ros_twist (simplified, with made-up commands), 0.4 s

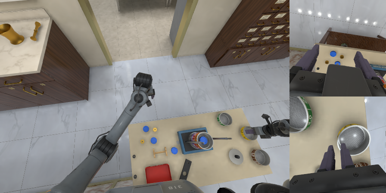R 183 -760 86, 0 0 -100, -9 -100 0, 19. L 462 -28 261, 0 0 -100, 0 -100 0, 94. Base. Camera 216 -6 912, 36 -4 -93, -11 -99 0

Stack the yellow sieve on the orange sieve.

right_twist: {linear: {x: -0.006, y: 0.000, z: -0.023}, angular: {x: 0.00, y: 0.00, z: 0.00}}
right_gripper: {position: 0.019}
left_twist: {linear: {x: 0.000, y: 0.000, z: 0.000}, angular: {x: 0.00, y: 0.00, z: 0.00}}
left_gripper: {position: 0.094}
cmd_vel: {linear: {x: 0.000, y: 0.000}, angular: {z: 0.000}}
